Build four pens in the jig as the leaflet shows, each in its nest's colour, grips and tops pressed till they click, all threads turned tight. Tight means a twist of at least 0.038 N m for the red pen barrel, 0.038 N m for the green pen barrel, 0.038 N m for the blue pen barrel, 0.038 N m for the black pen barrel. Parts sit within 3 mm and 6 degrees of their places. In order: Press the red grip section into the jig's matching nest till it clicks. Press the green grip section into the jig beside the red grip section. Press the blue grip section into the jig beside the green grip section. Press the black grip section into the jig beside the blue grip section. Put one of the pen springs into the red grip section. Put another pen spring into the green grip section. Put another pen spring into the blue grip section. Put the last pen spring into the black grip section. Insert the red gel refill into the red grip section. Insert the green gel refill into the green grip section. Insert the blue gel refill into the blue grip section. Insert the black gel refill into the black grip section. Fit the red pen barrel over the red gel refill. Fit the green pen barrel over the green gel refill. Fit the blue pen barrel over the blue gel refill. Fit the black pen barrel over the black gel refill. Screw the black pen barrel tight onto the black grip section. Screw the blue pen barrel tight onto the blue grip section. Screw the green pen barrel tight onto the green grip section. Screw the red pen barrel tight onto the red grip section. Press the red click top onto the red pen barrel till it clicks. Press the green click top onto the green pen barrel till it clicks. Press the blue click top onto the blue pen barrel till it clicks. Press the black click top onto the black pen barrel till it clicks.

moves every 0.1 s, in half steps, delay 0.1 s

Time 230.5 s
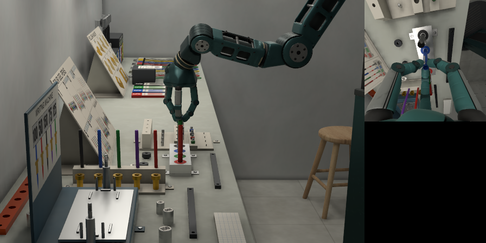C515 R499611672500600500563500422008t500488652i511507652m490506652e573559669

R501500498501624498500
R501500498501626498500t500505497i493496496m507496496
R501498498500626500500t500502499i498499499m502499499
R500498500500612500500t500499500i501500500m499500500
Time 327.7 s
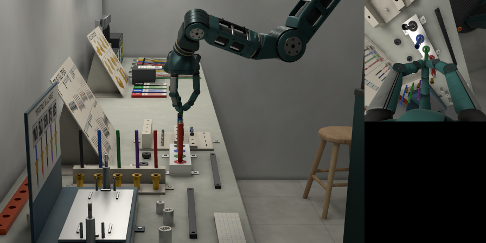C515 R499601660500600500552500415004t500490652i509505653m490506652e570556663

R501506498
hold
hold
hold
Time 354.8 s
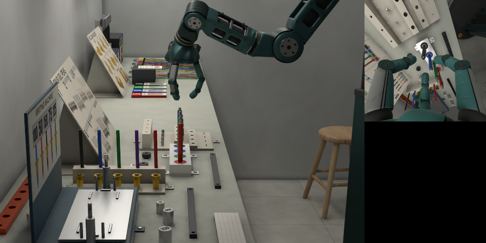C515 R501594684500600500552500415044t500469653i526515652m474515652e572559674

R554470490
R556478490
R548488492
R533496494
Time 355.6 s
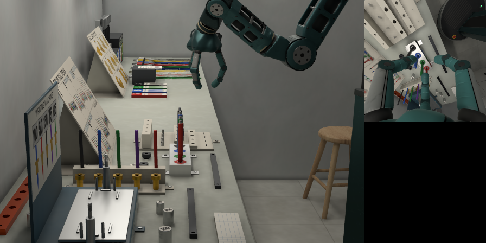C515 R516587681500600500552500415045t500469653i527515652m474515652e581564673

hold
hold
hold
hold
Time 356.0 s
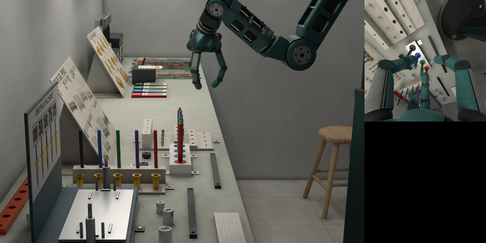C515 R516587681500600500552500415045t500469653i527515652m474515652e581564673

hold
hold
hold
hold
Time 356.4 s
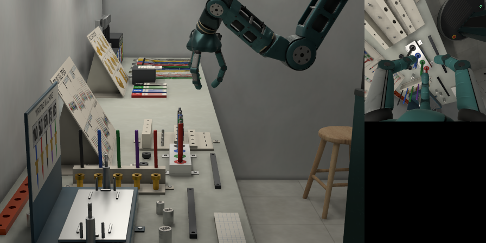C515 R516587681500600500552500415045t500469653i527515652m474515652e581564673

done
